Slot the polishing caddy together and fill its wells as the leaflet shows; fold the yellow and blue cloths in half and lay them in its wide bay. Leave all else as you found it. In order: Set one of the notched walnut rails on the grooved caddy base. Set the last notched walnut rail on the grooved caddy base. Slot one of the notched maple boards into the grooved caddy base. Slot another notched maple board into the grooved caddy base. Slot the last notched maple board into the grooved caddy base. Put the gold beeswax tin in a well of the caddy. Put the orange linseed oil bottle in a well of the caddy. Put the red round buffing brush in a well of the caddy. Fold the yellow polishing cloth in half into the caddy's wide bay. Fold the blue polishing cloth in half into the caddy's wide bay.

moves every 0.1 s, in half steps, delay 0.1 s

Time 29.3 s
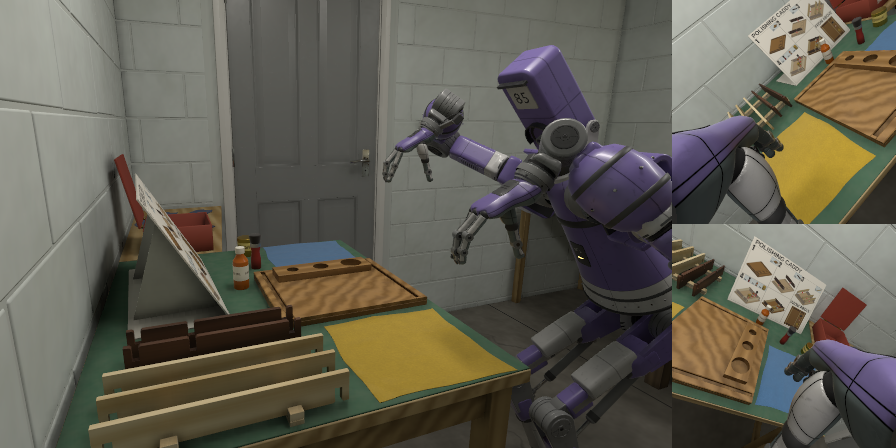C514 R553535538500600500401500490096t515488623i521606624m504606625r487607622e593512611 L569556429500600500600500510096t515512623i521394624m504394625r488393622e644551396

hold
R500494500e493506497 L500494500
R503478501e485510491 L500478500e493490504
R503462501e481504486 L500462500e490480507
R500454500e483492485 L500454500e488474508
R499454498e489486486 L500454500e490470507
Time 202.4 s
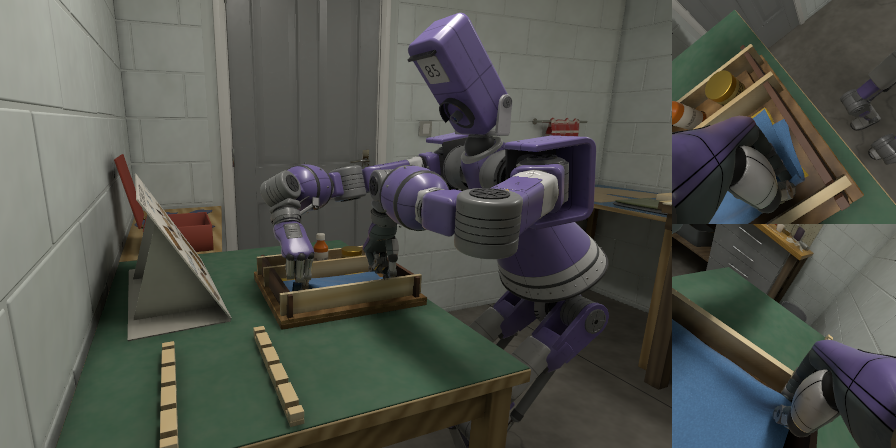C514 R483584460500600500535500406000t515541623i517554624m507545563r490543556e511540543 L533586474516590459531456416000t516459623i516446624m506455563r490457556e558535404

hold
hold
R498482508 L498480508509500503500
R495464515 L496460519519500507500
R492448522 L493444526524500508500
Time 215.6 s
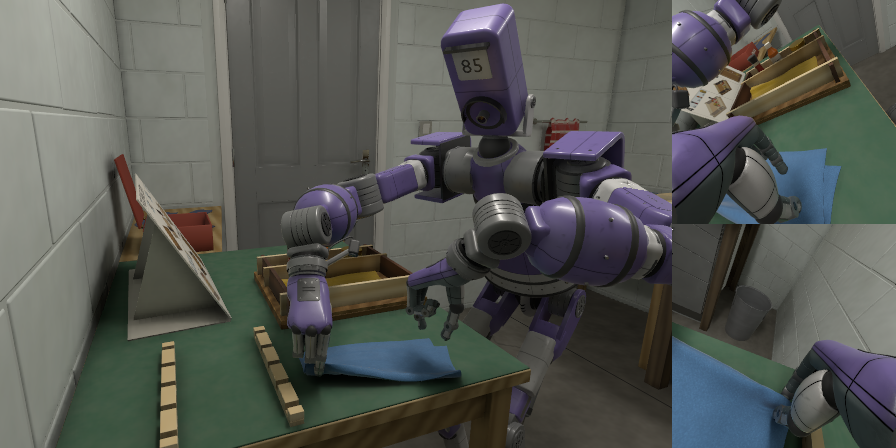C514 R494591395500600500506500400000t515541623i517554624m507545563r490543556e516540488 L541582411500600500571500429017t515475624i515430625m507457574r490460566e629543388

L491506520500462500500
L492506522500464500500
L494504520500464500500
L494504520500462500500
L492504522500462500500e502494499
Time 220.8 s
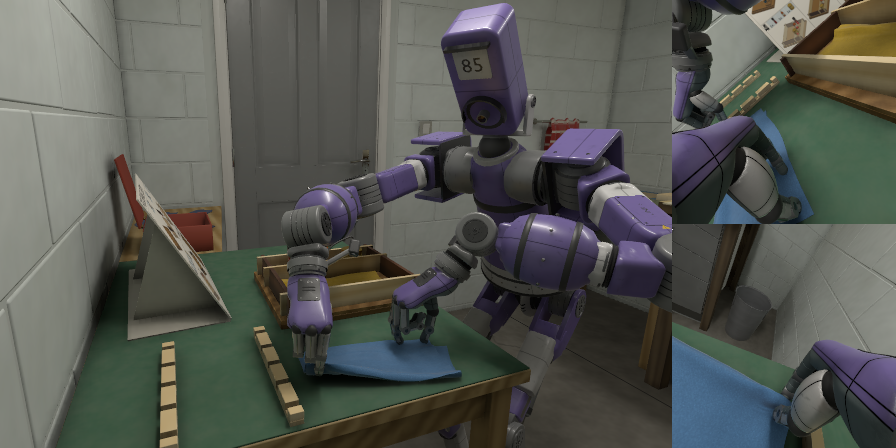C514 R494590395500600500506500400000t515541623i517554624m507545563r490543556e516540488 L536594425500600500599500512017t515476625i515430626m506457574r490460566e626551390

hold
Lt501502500
L502504499
hold
L500506500
Lt501502500i500498500
hold
hold
Lt501501500
hold
hold
Li499498500
hold
hold
hold
Lt501500500
L502506499
hold
Li500499500
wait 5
Li499500500
hold
hold
hold
Lt501500500
Li500501501
hold
Lt501499500
hold
L502506499501500497500t500499500
hold
hold
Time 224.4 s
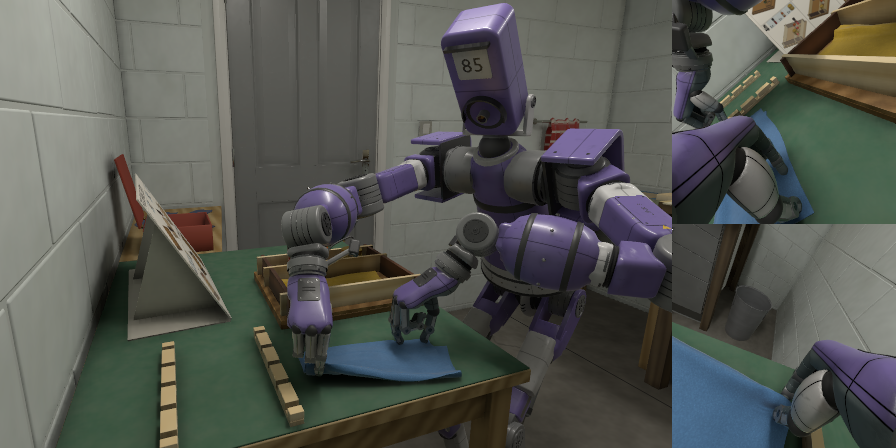C514 R494590395500600500506500400000t515541623i517554624m507545563r490543556e516540488 L536594425499600500599501512017t515476624i515431626m506457574r490460566e626551390

hold
Li500500499
hold
hold
Lt499500500
hold
hold
Li499501500
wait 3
L502506499
hold
Li500502500
hold
Li500502501
hold
hold
L502508499
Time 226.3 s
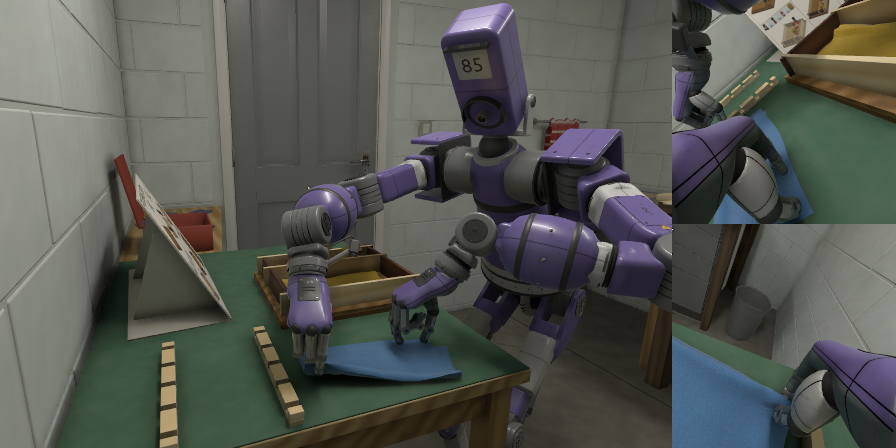C514 R494590395500600500506500400000t515541623i517554624m507545563r490543556e516540488 L536594425499600500599501512016t515476624i515431626m506457574r490460566e626551390

hold
L502506499
Li500500499
hold
hold
L502506499
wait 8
L502508499
hold
L502506499
hold
hold
hold
hold
Li500500501
hold
hold
Lt500499500
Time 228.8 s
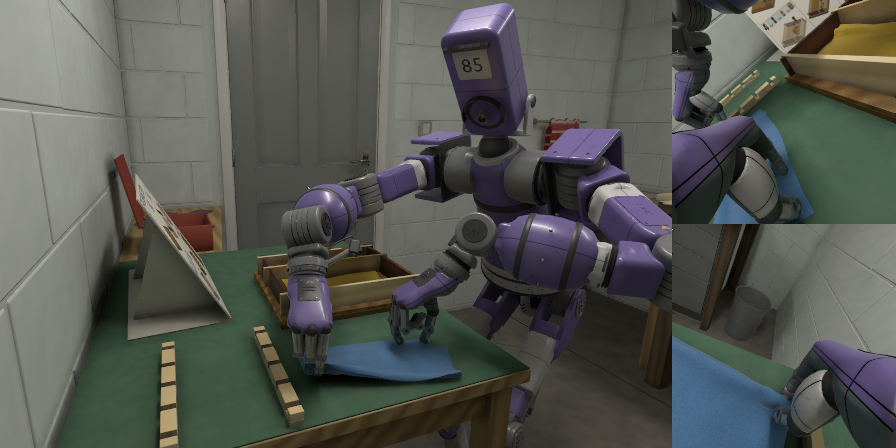C514 R494590395500600500506500400000t515541623i517554624m507545563r490543556e516540488 L536594425500600500599500512017t515476624i515431626m506457575r490460566e626551390

hold
hold
L503506501i500499500
hold
hold
hold
Li500499500
hold
Lt500501501
Lt500501500
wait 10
L502504499t500501501
hold
hold
Lt500502500i499500500
hold
hold
L500500500
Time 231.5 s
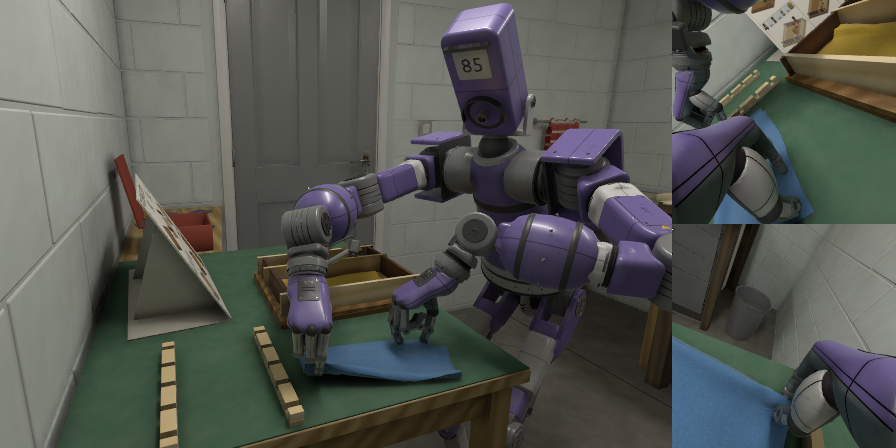C514 R494590395500600500506500400000t515541623i517554624m507545563r490543556e516540488 L536594425500600500599500512017t515476625i515431625m506457575r490460566e626551390

hold
hold
L502498499t500499500
L502496499
L500494500
L498492501
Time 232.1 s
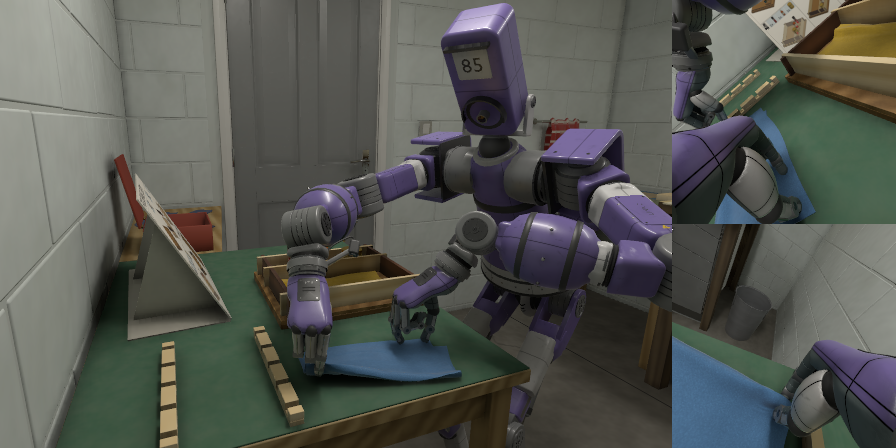C514 R494591395500600500506500400000t515541623i517554624m507545563r490543556e516540488 L536594425501600500599499512017t515476625i515431625m506457575r490460566e626551390

L500490500
L500486500
L500482500
L500480500
L500482500
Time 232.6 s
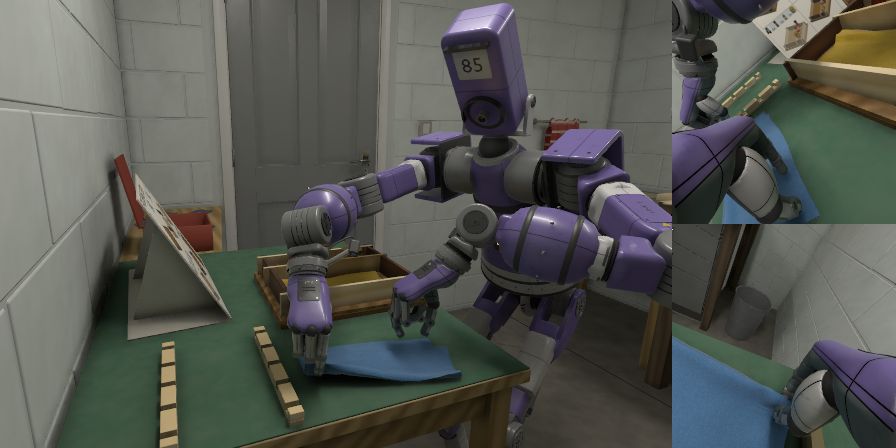C514 R494591395500600500506500400000t515541623i517554624m507545563r490543556e516540488 L536590425501600500599499512017t515476625i515431625m506457575r490460566e626549390

L500490500
hold
L500500500
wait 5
L497502499t500505500i500496500
L497506499t500510500i500490500
L496508500t500512500i500488500
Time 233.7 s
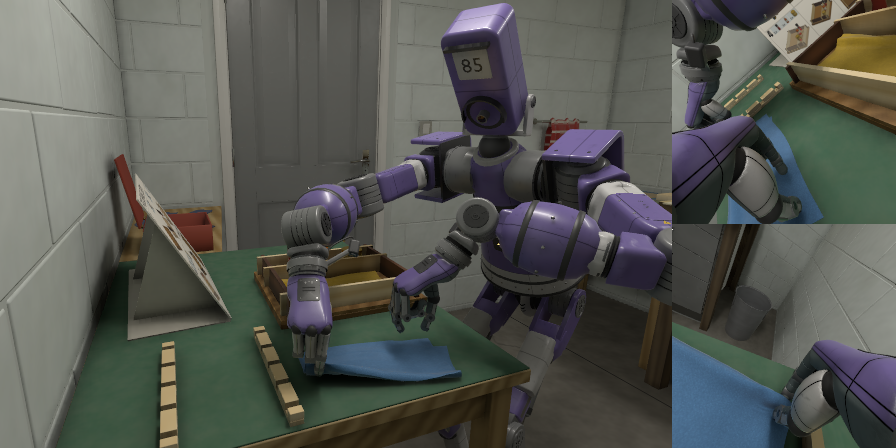C514 R494591395500600500506500400000t515541623i517554624m507545563r490543556e516540488 L536588425500600500599500512018t515476625i515430625m506457575r490460566e625548390

L494506499
L494504499
L497506499
L497506499
L494506499
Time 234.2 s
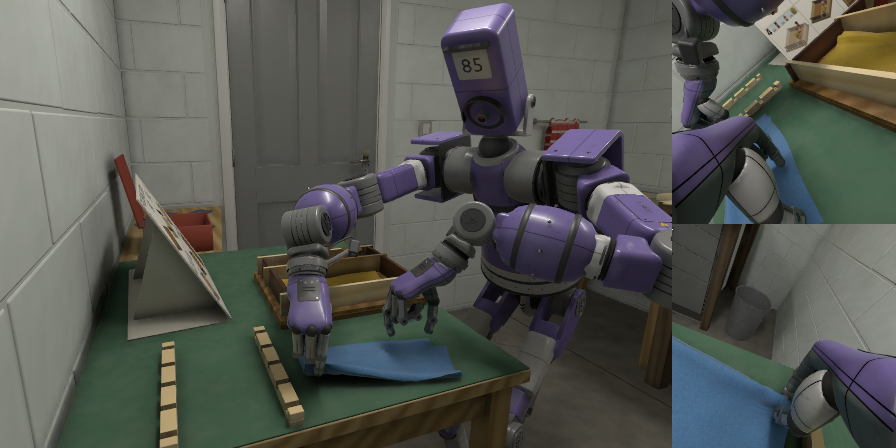C514 R494591395500600500506500400000t515541623i517554624m507545563r490543556e516540488 L535590425501600500599499512035t515488625i515418625m506457575r490460566e624549390

L494506499
L494506499
hold
hold
hold
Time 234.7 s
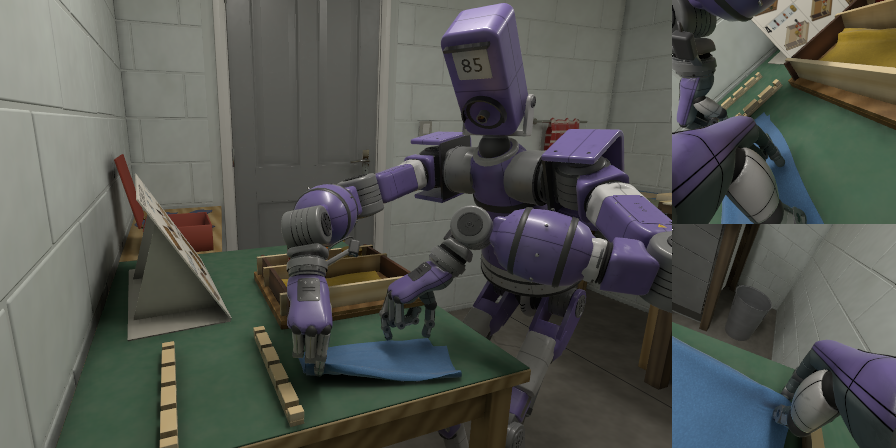C514 R494591395500600500506500400000t515541623i517554624m507545563r490543556e516540488 L534591424501600500599499512036t515488625i515418625m506457575r490460566e623550390

L498506501498500501500
L497520502
L497526502
L497520499
L500512500
hold
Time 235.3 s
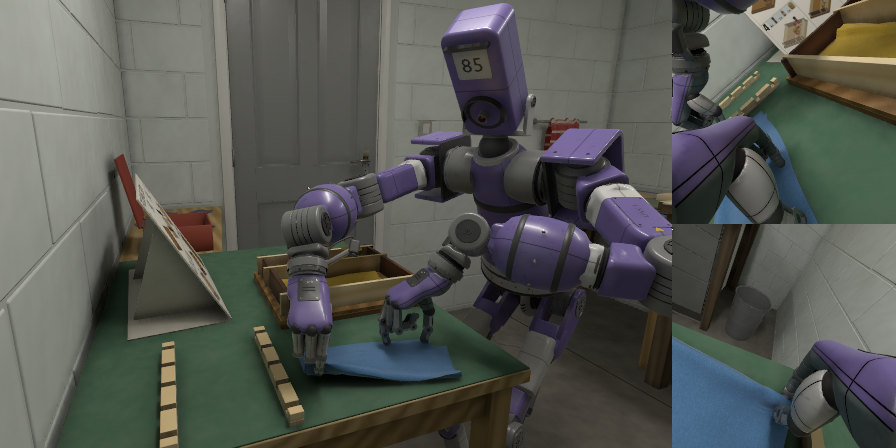C514 R494590395500600500506500400000t515541623i517554624m507545563r490543556e516540488 L533594425499600499599501512036t515489625i515419625m506457575r490460566e623552391

hold
L502510499i501498500
Li501497500
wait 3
L500508500i501497500
Lt500499500
Li501497501
hold
hold
Lt500494500i500505500
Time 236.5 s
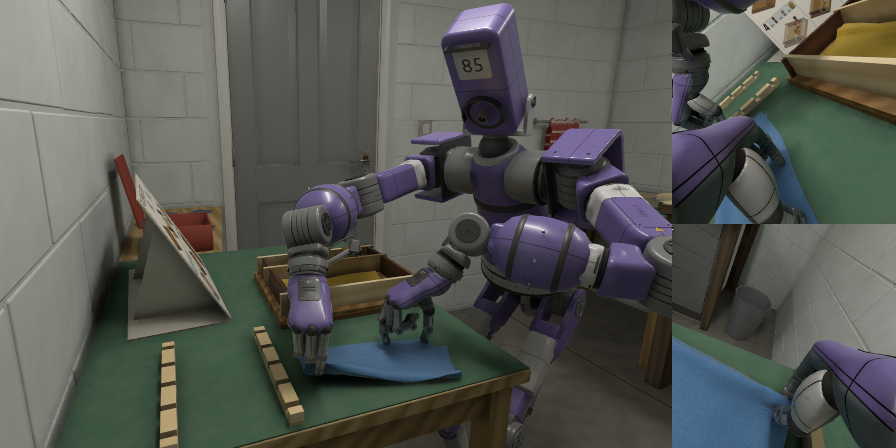C514 R494590395500600500506500400000t515541623i517554624m507545563r490543556e516540488 L533594425499600499599501512036t515489625i515419626m506457575r490460566e623552391

Lt500489500i500510500
Lt500494499i500506499m500500499
Lt502482497i502517497m501500497r500500498
Lt502473494i503528493r500500497
Lt503472493i504529492m500500497
Lt502478494i503522493m500500497r500500497
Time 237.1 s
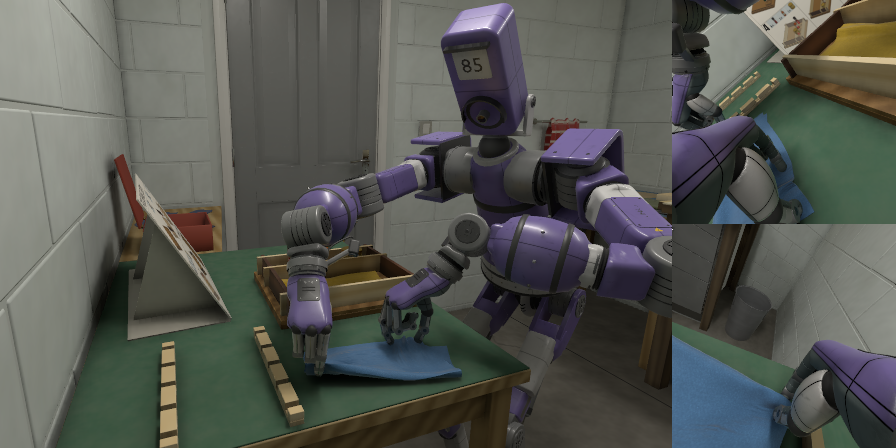C514 R494591395500600500506500400000t515541623i517554624m507545563r490543556e516540488 L533595425500600499599500512005t516468621i516439622m507457572r490460564e623552391

L502504499t501492499i501508499m500500497r500500497
Lt499499501i499502501m500500497
Lt499502502i499500502m500500497r500500497
Lt499503502i499499502m500500497
Lt500499500i500503500m500500497r500499498
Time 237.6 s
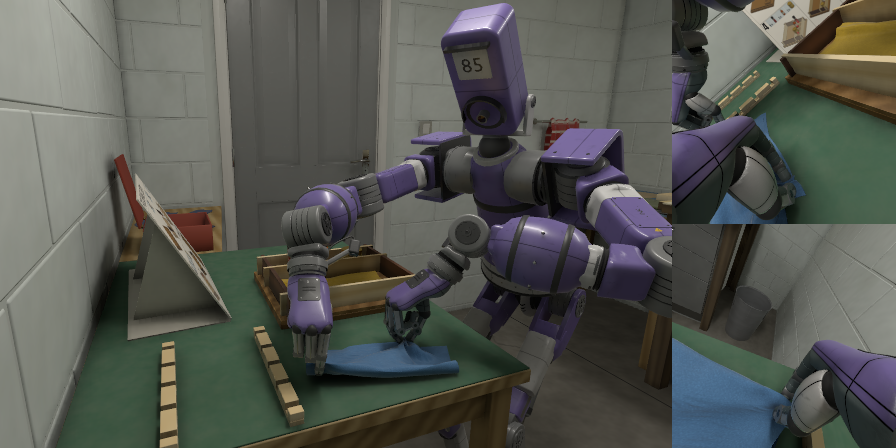C514 R494590395500600500506500400000t515541623i517554624m507545563r490543556e516540488 L533595425500600499599500512000t516462621i517444622m506457568r490460560e623552391

Lt501488496i502512496m500499498
Lt502480492i503519492r500499499
Lm500499499r500499499
Lt502480492i503520491m500499498r500499498
L502508503t501480492i500520490
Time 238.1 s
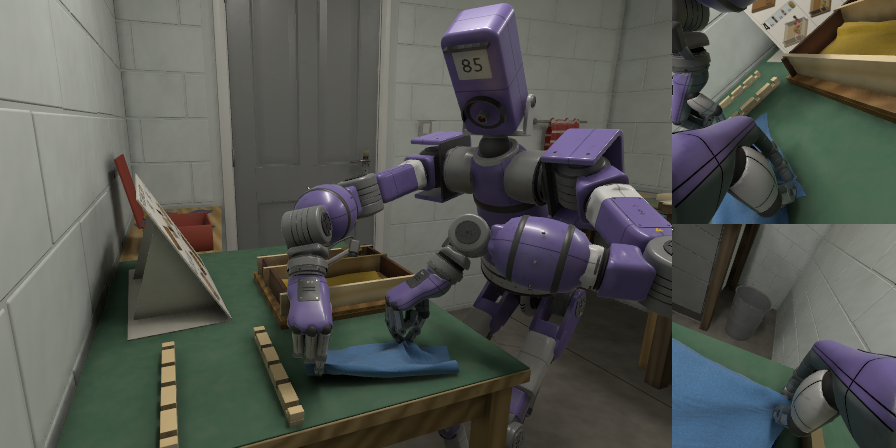C514 R494591395500600500506500400000t515541623i517554624m507545563r490543556e516540488 L533595424499600499599501512000t517461622i521446623m507456564r490458558e623552391

Li501521490r500499499
L499500498500500500500t504479491
L501502497i504522490
L501504497t504478491
Li504523489
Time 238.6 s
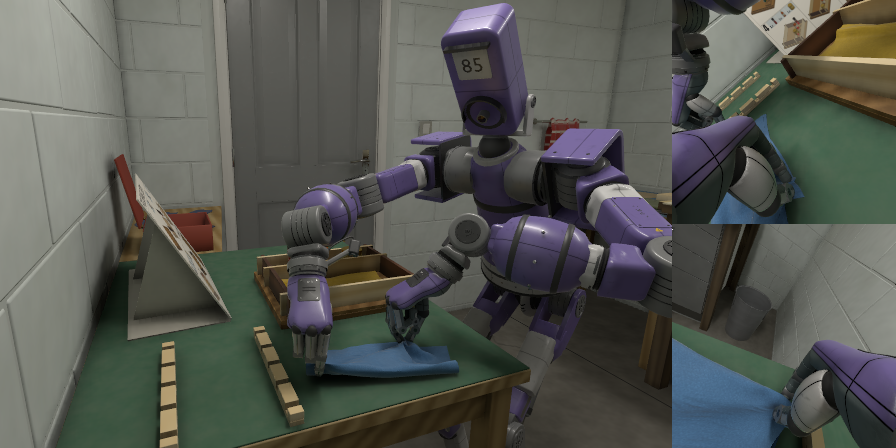C514 R494591395500600500506500400000t515541623i517554624m507545563r490543556e516540488 L533595425499600500599501512000t514461622i517446624m507455563r490457556e623552391

L502502499
L502498499501500497500t504477490i504524488
L500494500
L500488500
L500482500
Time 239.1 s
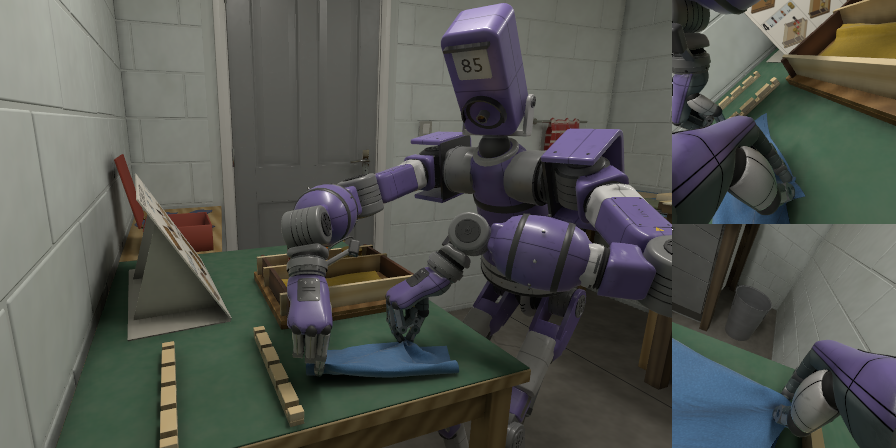C514 R494591395500600500506500400000t515541623i517554624m507545563r490543556e516540488 L533594425500600500599500512000t514460623i517445624m507455563r490457556e623552391

L500478500
L500478500
hold
L500496500
hold
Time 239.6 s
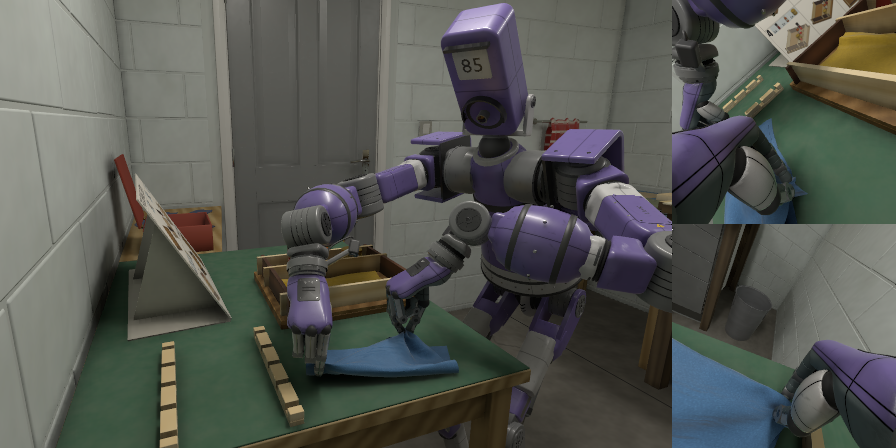C514 R494590395500600500506500400000t515541623i517554624m507545563r490543556e516540488 L533589425500600500599500512000t514460623i516445624m507455563r490457556e622550390

hold
L503484491
L506466477500502500500
L508452464
L508448454500504500500
L506450444500504500500
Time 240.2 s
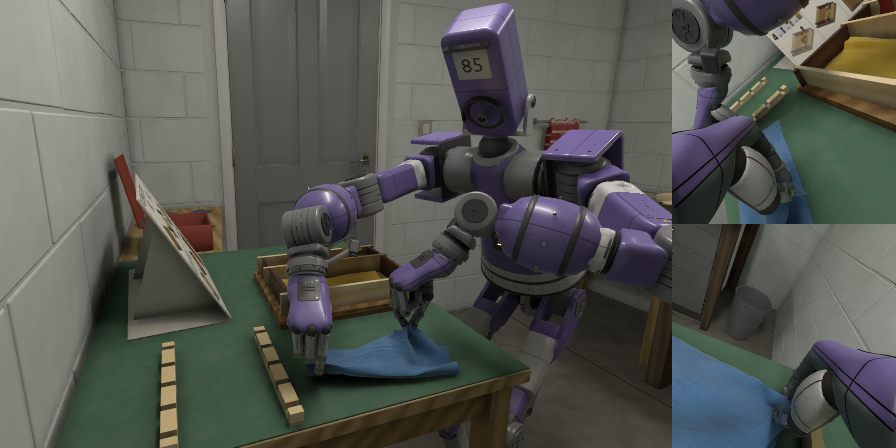C514 R494590395500600500506500400000t515541623i517554624m507545563r490543556e516540488 L534582419500600500599500511000t514460623i516445624m507455563r490457556e626545389

L505456437500504500500
L504464436500504500500
L504470436500504500500
L501490447
L500514464e512496500
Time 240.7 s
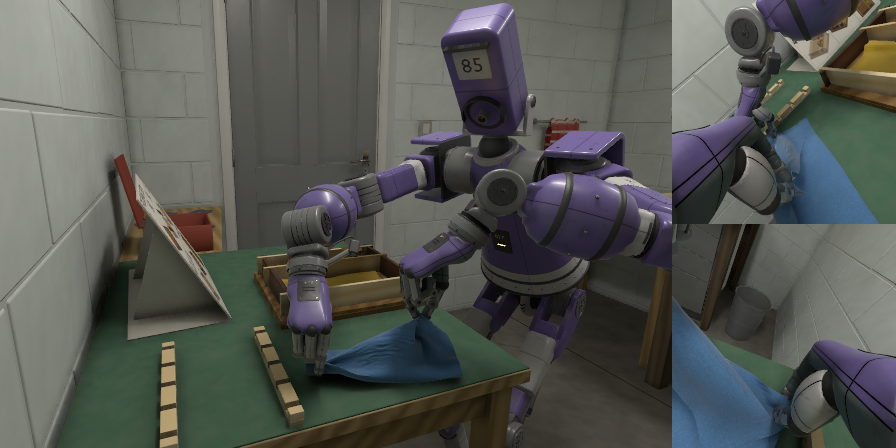C514 R494590395500600500506500400000t515541623i517554624m507545563r490543556e516540488 L535572403500600500600500507000t514460623i516445624m507455563r490457556e631541388

L501528497
L498532530
L498536549
L498538552
L499540546
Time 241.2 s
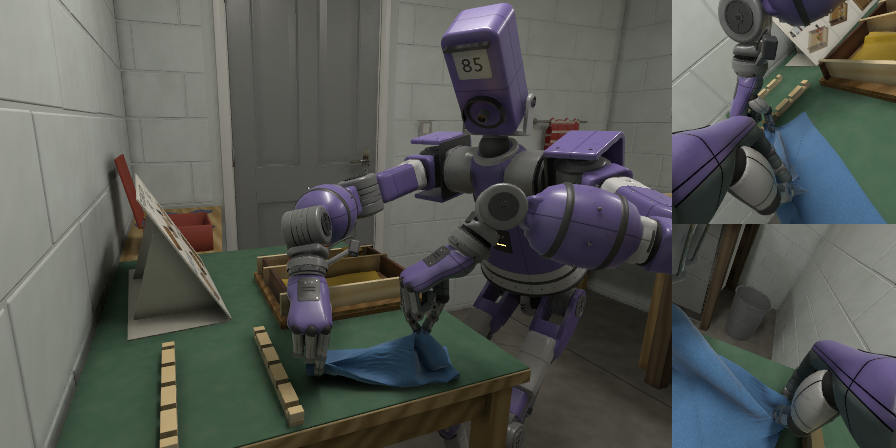C514 R494591395500600500506500400000t515541623i517554624m507545563r490543556e516540488 L535580407500600500600500507000t514460623i516446624m507455563r490457556e630544388

L499542539
L498542534
L496536531
L495530525
L494522520
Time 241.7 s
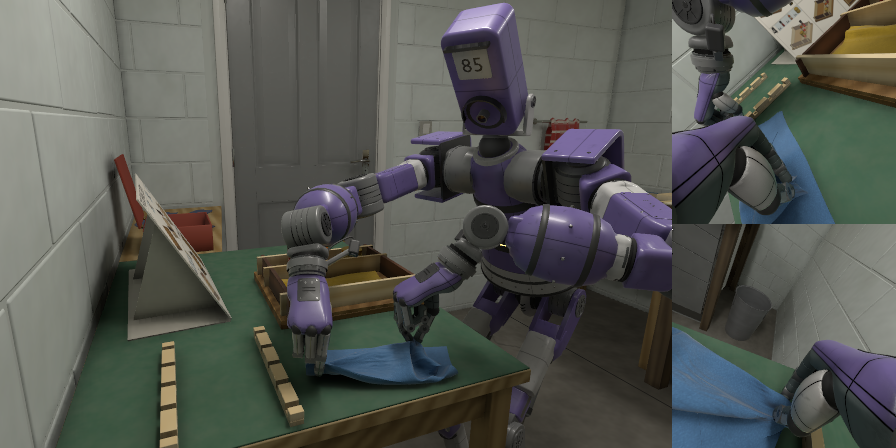C514 R494591395500600500506500400000t515541623i517554624m507545563r490543556e516540488 L534590416500600500600500507000t514460623i516446624m507455563r490457556e628549390

L498512511
L499504503
hold
hold
R503486501 L502482492500504500500
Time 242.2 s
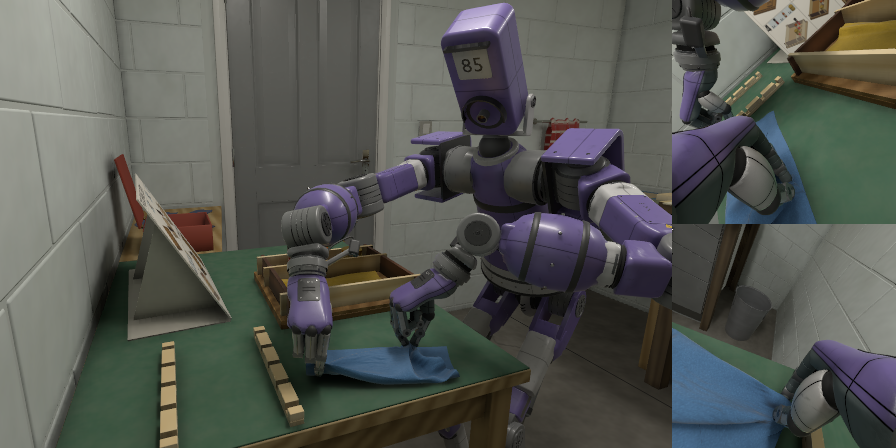C514 R494591395500600500506500400000t515541623i517554624m507545563r490543556e516540488 L534593418500600500600500507000t514460623i516446624m507455563r490457556e627550390

R506472498 L504462481
R508462497500502500500 L508442471500506500500
R509460499 L510432467500508500500e515460490
R509458499 L508424464501508502500e513458491
R508458497500502500500 L508426464502508499500e512462492
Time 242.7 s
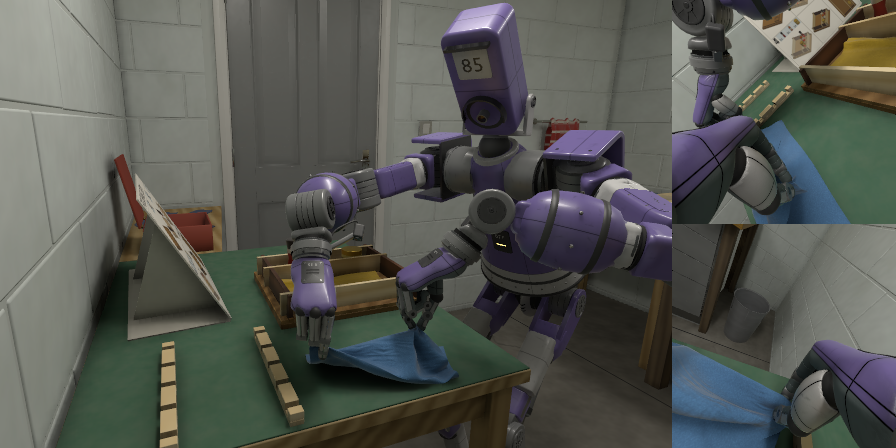C514 R496582395500600500505500400000t515541623i517554624m507545563r490543556e514537489 L535580412500600499600500501000t514460623i516446624m507455563r490457556e630544388

R508458497 L509424463502508499500
R509458499 L509426463500508500500
R509460499 L509428463500508500500
R509460499500502500500 L509430463500508500500
R509460499 L511432462500508500500
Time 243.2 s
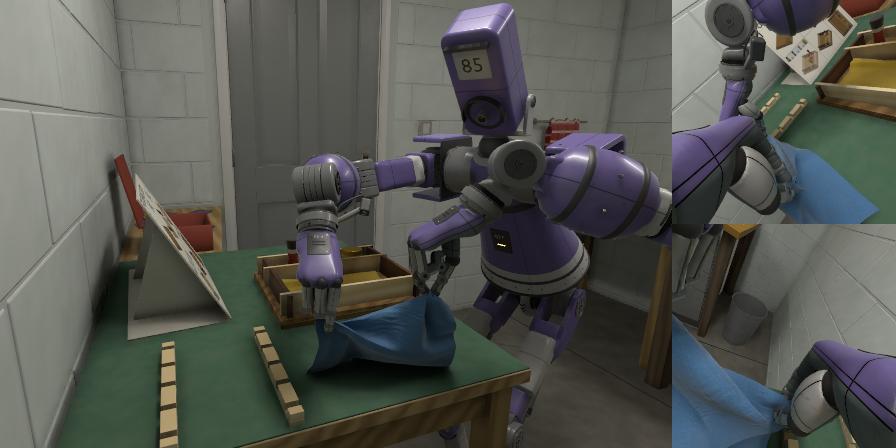C514 R498570394500600500503500400000t515541623i517554624m507545563r490543556e513530490 L538558401500600500600500493000t514460623i516446624m507455563r490457556e631534387

R509462499 L511432462500506500500
R509462499 L511434462500506500500
R509464499502502499500 L509436463500508500500
R509462499 L509436463500508500500
R509464499 L510438465499506498500
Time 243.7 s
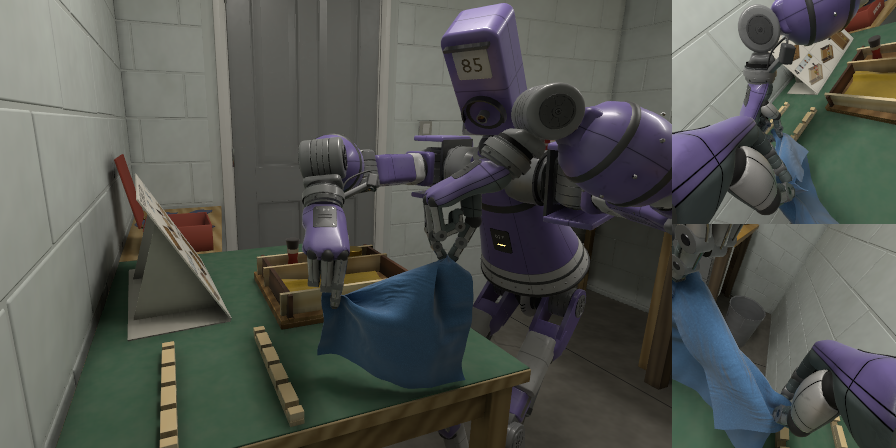C514 R500560394500600501502501400000t515541623i517554624m507545563r490543556e514525489 L541540391499600501599501486000t514460623i516445624m507455563r490457556e629528387

R507468500 L509448470499504498500
R506472498 L508460478500504500500
R503484498500502500500 L504480488
Le500490500
hold
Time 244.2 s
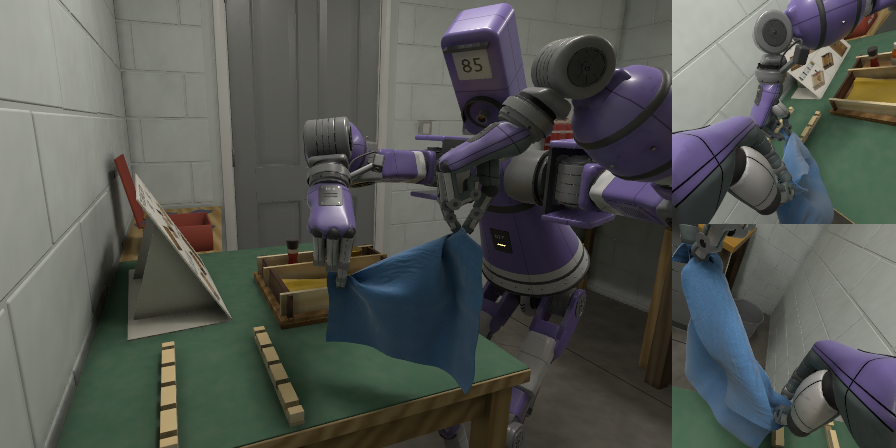C514 R502554394500600501501501400000t515541623i517554624m507545563r490543556e515522488 L543532386500600501599500484000t514460623i516445624m507455563r490457556e626525387

hold
hold
hold
L500498500
hold
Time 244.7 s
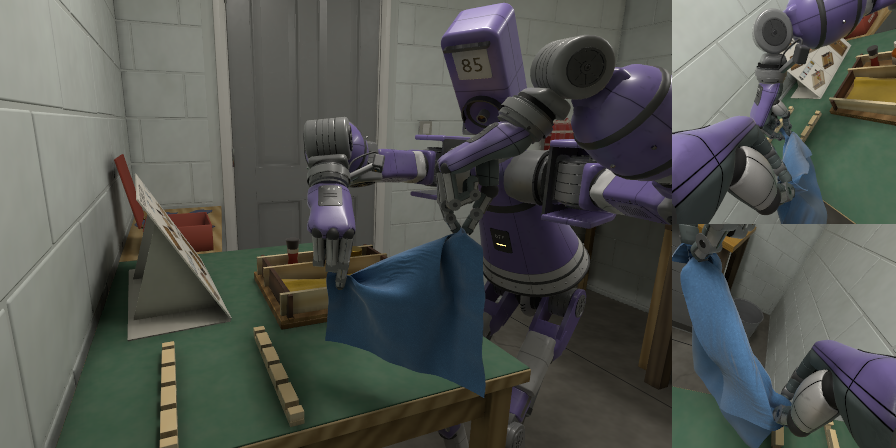C514 R502554394500600501501501400000t515541623i517554624m507545563r490543556e515522488 L543532386500600500599500484000t514460623i516445624m507455563r490457556e627524387

hold
hold
hold
hold
hold
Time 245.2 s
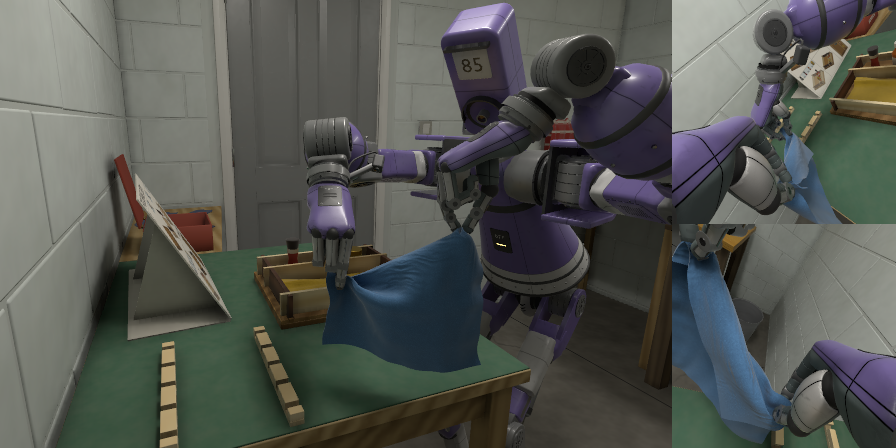C514 R502554394500600501501501400000t515541623i517554624m507545563r490543556e515522488 L543532386500600500599500484000t514460623i516446624m507455563r490457556e627524387

hold
hold
hold
hold
hold
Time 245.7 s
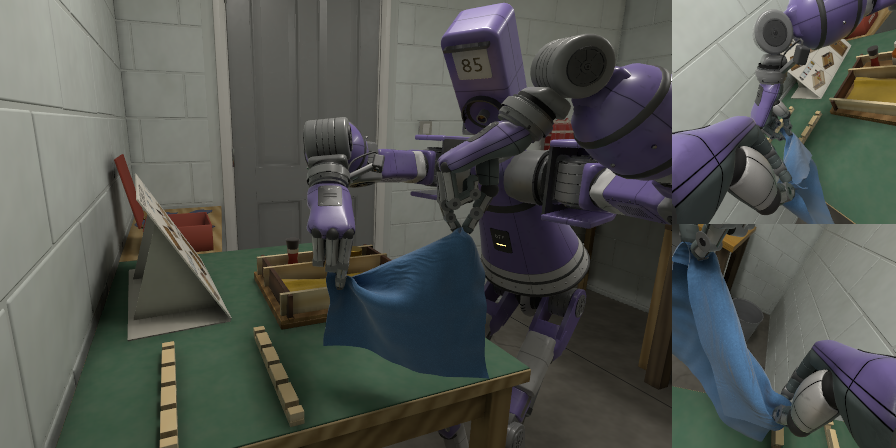C514 R502554394500600501501501400000t515541623i517554624m507545563r490543556e515522488 L543532386500600500599500484000t514460623i516446624m507455563r490457556e627524387

hold
hold
hold
hold
hold
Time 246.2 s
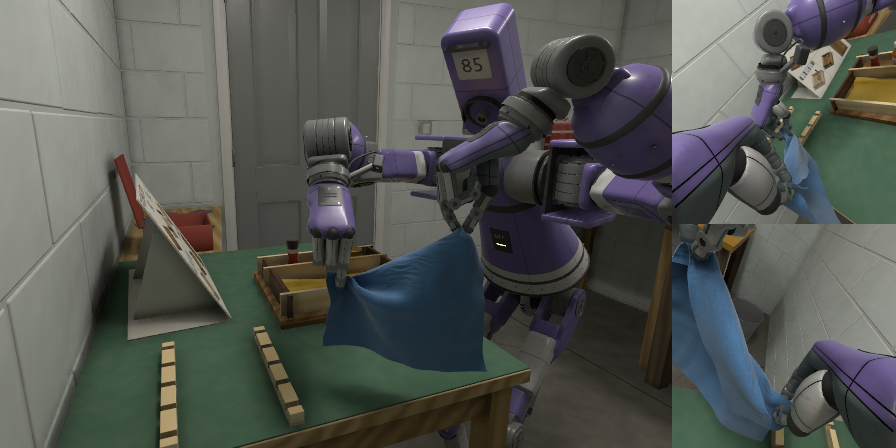C514 R502554394500600501501501400000t515541623i517554624m507545563r490543556e515522488 L543532386500600500599500484000t514460623i516446624m507455563r490457556e627524387

hold
hold
hold
hold
hold
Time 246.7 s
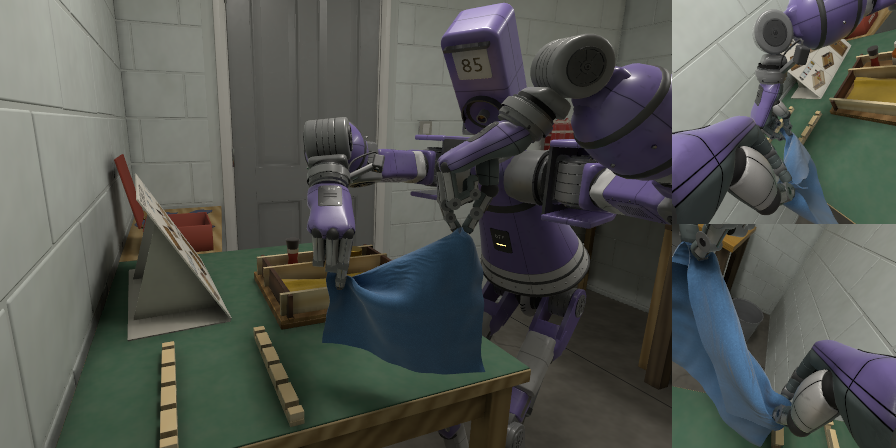C514 R502554394500600501501501400000t515541623i517554624m507545563r490543556e515522488 L543532386500600500599500484000t514460623i516446624m507455563r490457556e627524387

hold
hold
hold
hold
hold
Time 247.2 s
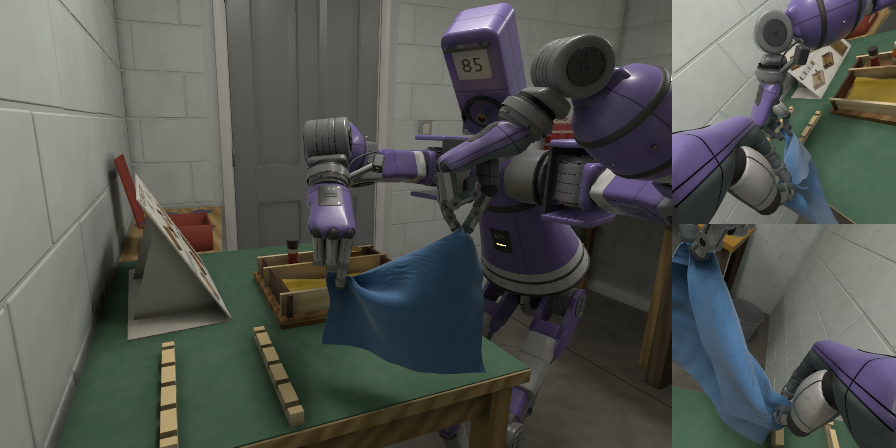C514 R502554394500600501501501400000t515541623i517554624m507545563r490543556e515522488 L543532386500600500599500484000t514460623i516446624m507455563r490457556e627524387

hold
hold
hold
hold
hold
hold
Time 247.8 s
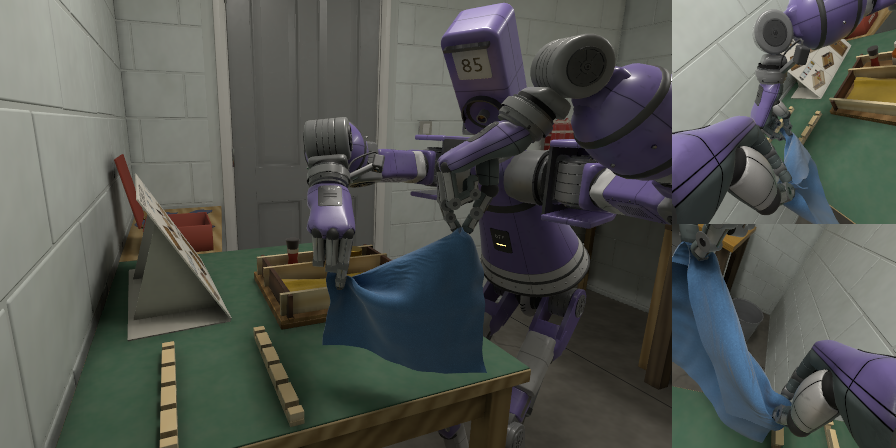C514 R502554394500600501501501400000t515541623i517554624m507545563r490543556e515522488 L543532386500600500599500484000t514460623i516446624m507455563r490457556e627524387

hold
hold
hold
hold
hold
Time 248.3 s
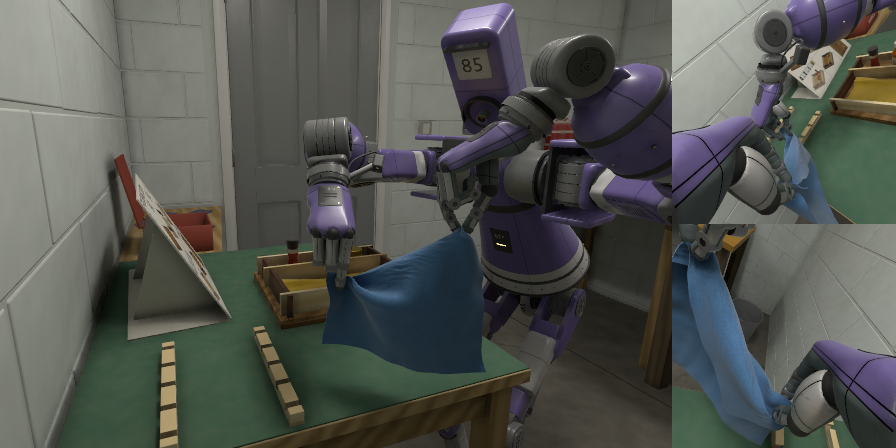C514 R502554394500600501501501400000t515541623i517554624m507545563r490543556e515522488 L543532386500600500599500484000t514460623i516446624m507455563r490457556e627524387

hold
R495508508 L498512516
R491518515e480508525 L495522532500502500500
R488524522 L491530544
R488522522 L488534548500502500500
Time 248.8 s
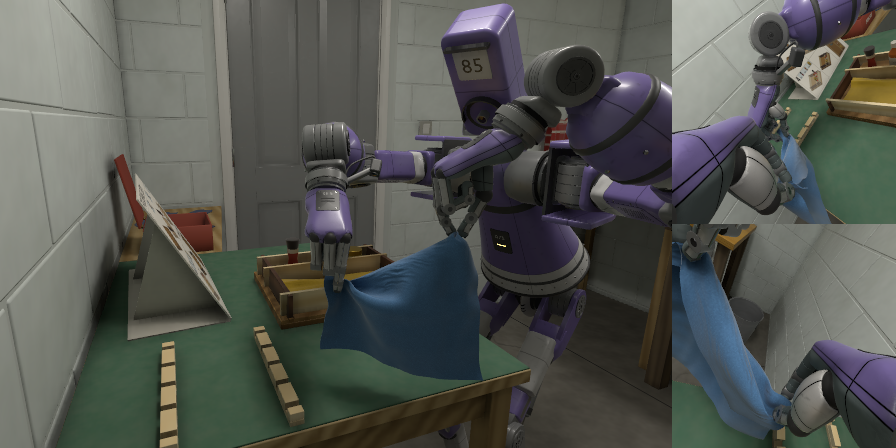C514 R500558397500600501501501400000t515541623i517554624m507545563r490543556e511524492 L541536392500600500599500483000t514460623i516446624m507455563r490457556e627526387

R489522519 L491538549
R490526518 L491542549500502500500
R490528518 L490546547e507512500
R492526517499502498500 L489546545500502500500
R492528517 L491548544500502500500
